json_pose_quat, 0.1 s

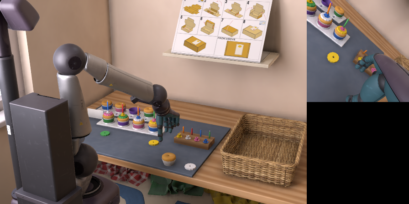R 429 -125 103, 1 0 -100, 99 11 1, 66, tips 15 6 125, 24 87 126, 7 87 125, -10 40 66, -21 39 59. Camera -892 -821 830, 81 46 -37, 49 -87 -2
{"arm": {"position": [0.429, -0.125, 0.103], "rotation": [0.002, 0.668, 0.744, 0.003], "gripper": 0.066, "thumb": [0.015, 0.006, 0.125], "index": [0.024, 0.087, 0.126], "middle": [0.007, 0.087, 0.125], "ring": [-0.010, 0.040, 0.066], "little": [-0.021, 0.039, 0.059]}}

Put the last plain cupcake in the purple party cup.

{"arm": {"position": [0.383, -0.161, 0.086], "rotation": [0.001, 0.668, 0.744, 0.001], "gripper": 0.067, "index": [0.024, 0.088, 0.126], "little": [-0.022, 0.039, 0.059]}}
